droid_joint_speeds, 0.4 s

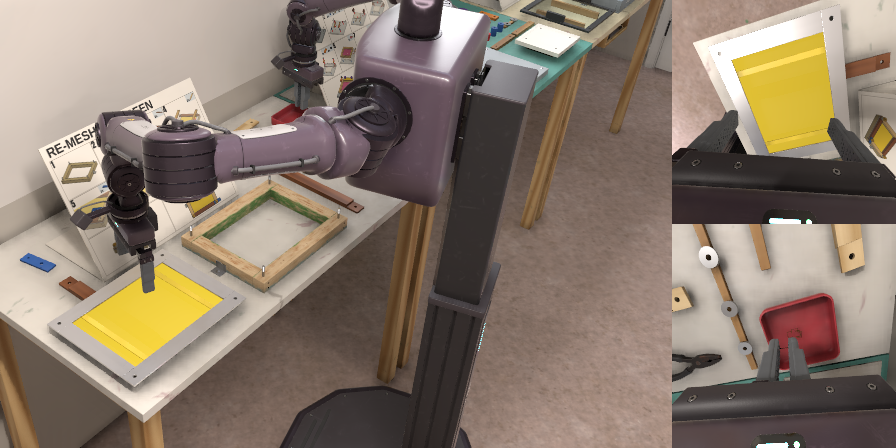R joints 90 64 -122 63 -61 14 -154, 472 -547 81, 0 0 -100, 92 -40 0, 10. L joints 110 58 -126 106 -69 5 10, 451 304 167, 0 0 -100, 81 -59 0, 110. Torso joints 823. Base. Camera -221 1226 1131, 24 -76 -61, -93 -35 7

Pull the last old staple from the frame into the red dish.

[-0.32, -0.27, -0.03, -0.52, 0.23, 0.27, -0.08, 1.00, 0.00, 0.01, 0.00, 0.01, 0.00, 0.00, 0.00, 0.00, 0.000, 0.000, 0.000, 0.000]
